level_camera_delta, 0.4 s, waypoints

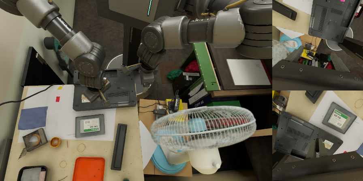R -105 671 230, 0 100 0, -69 0 -73, 10. L 91 601 295, 0 100 0, -11 0 99, 92. Base. Camera 1529, 9 92 37, 99 -10 0

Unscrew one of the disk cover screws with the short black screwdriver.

R500502500500407500490 L500500499 B500500500
